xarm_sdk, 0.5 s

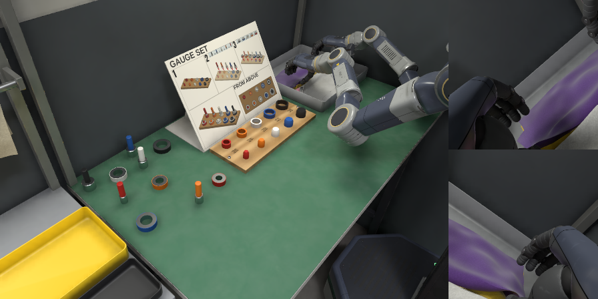R 657 -264 902, 41 6 -91, 91 2 41, 40, tips 15 19 124, 21 74 126, 4 74 125, -12 74 121, -28 75 110. L 643 -86 903, 39 -10 -92, -90 19 -40, 41, tips 15 -18 124, 21 -75 125, 4 -74 125, -12 -72 122, -28 -75 110. Base. Camera 11 1033 1602, 51 -56 -65, -74 -67 0
right.set_servo_cartesian([657.4, -263.6, 902.4, 155.6, -2.4, 92.4])
right.set_gripper_position(357)
right.move_thumb(15.2, 18.6, 124.4)
right.move_index(20.7, 73.8, 125.5)
right.move_middle(4.0, 73.9, 124.9)
right.move_ring(-12.4, 73.6, 121.5)
right.move_little(-27.6, 75.0, 109.6)
left.set_servo_cartesian([643.3, -86.0, 903.2, -156.3, -0.8, -102.5])
left.set_gripper_position(361)
left.move_thumb(15.0, -18.4, 124.3)
left.move_index(21.0, -74.8, 125.4)
left.move_middle(3.8, -73.5, 124.9)
left.move_ring(-12.4, -72.3, 122.0)
left.move_little(-27.7, -74.9, 109.5)
base.move(0.0, 0.0, 0.0)

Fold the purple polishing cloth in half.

right.set_servo_cartesian([642.5, -263.0, 925.8, 160.8, -2.7, 92.5])
right.move_thumb(14.9, 18.7, 124.5)
right.move_index(20.7, 73.6, 125.1)
right.move_middle(3.6, 74.5, 125.1)
right.move_ring(-12.2, 74.5, 121.4)
right.move_little(-27.5, 76.5, 109.0)
left.set_servo_cartesian([625.1, -86.2, 927.6, -161.0, -2.2, -102.0])
left.set_gripper_position(352)
left.move_thumb(15.1, -19.5, 124.2)
left.move_index(21.0, -73.9, 125.5)
left.move_middle(3.7, -74.1, 124.7)
left.move_ring(-12.6, -74.5, 121.9)
left.move_little(-27.5, -76.0, 109.5)
base.move(-0.1, 0.1, 0.0)
